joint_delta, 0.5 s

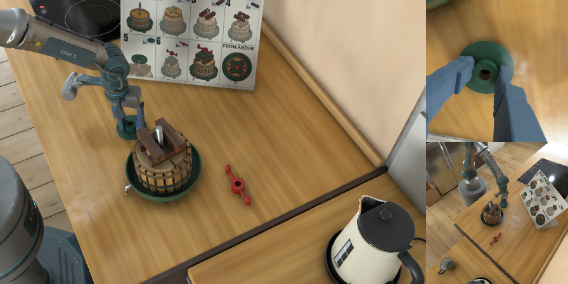R joints -13 20 115 0 45 -57, 489 107 20, 0 0 -100, -94 35 1, 35. Torso joints 113. Base. Camera 520 -807 1166, 14 56 -81, 97 -24 1

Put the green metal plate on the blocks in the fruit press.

R500470481499550501465 B500500500
